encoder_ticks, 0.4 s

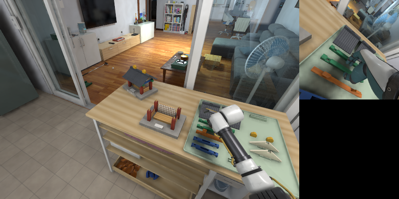R joints 16 40 89 15 -75 42, 492 -533 40, 0 0 -100, 74 -67 0, 29, tips 15 25 124, 24 69 126, 7 69 125, -10 41 66, -22 39 59. Torso joints 354. Base. Camera 92 -29 630, 77 -22 -60, -27 -96 1
2232,2497,3060,2218,1189,2520,29,15,25,124,24,69,126,7,69,125,-10,41,66,-22,39,59,354,0,0,2048

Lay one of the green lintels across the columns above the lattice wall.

2226,2480,3035,2202,1219,2517,18,15,30,125,23,62,126,6,63,126,-10,40,66,-21,39,60,354,0,0,2048
